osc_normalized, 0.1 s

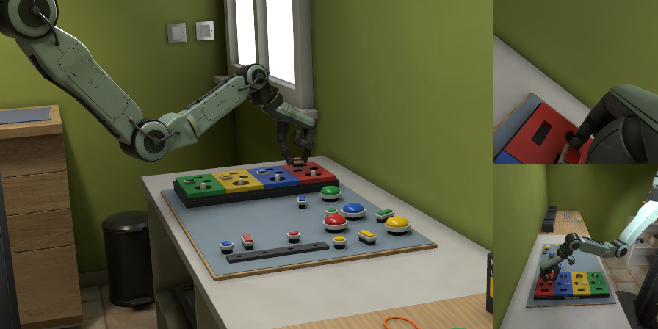R 632 440 87, 0 0 -100, 94 34 0, 11, tips 20 35 149, 21 76 150, 8 54 76, -13 51 67. Base. Camera 678 -1611 572, -9 97 -24, 100 8 -5

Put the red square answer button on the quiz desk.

[-0.001, 0.002, -0.014, -0.002, 0.001, -0.029, 1.00, 0.000, 0.000, 0.000, 0.000, 0.000, 0.000, 0.000, 0.000, 0.000, 0.000, 0.000, 0.000, 0.000, 0.000, 0.000]
